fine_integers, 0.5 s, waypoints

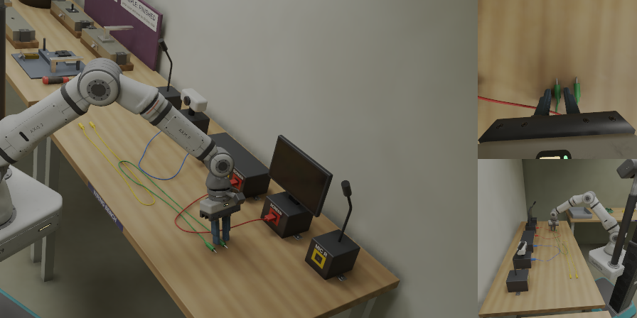R 621 331 19, 29 -8 -95, -28 -96 -1, 25. Base. Camera 1174 -862 1027, -37 79 -49, 84 51 20
62133,33146,1935,30399,-4355,4696,2481,0,0,0

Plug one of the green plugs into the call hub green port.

62133,33146,1535,30378,-4462,4706,0,24,0,0
